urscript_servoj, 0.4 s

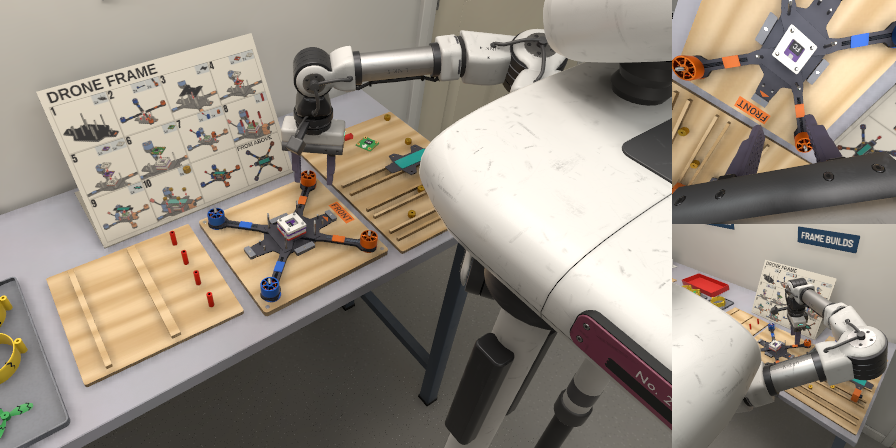R joints 55 108 -87 116 -73 85 -79, 669 36 97, 0 0 -100, 64 77 0, 51. Torso joints 602. Base. Camera -48 486 800, 58 -41 -70, -56 -83 2
servoj([0.9628, 1.8848, -1.5241, 2.0312, -1.2725, 1.4761, -1.3858])
rq_move(136)
set_torso([0.602])
set_base([0.000, 0.000, 0.0000])

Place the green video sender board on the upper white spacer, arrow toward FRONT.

servoj([1.0542, 1.8911, -1.5784, 1.8773, -1.2745, 1.4704, -0.8972])
